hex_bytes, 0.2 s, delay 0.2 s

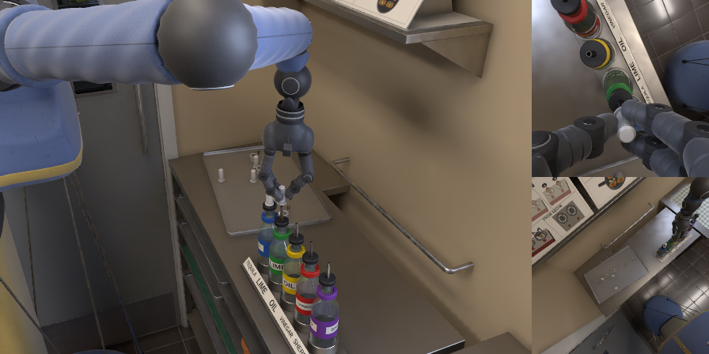R 39 626 1018, -5 100 0, -99 -5 13, 1, tips 0 -12 176, 15 10 178, -15 11 178. Base. Camera 919, 0 50 86, 100 0 0

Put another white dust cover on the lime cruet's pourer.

800806834800800800FFF800800800800800800800800800800800800
